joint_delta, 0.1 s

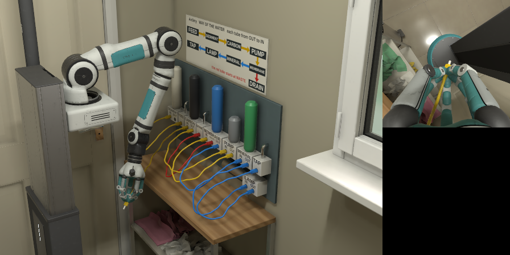R joints 8 70 134 -109 17 7, 186 -86 871, -35 -23 -91, -16 97 -18, 7, tips 0 -10 146, 10 -3 144, 7 9 146, -6 12 146, -12 -4 145. Torso joints 935. Base. Camera -578 -1834 1956, 48 79 -38, 85 -52 -1

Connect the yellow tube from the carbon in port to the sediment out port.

R469465501597458544512t500524483i472509476m480474472r518472474l530511474 B500500500
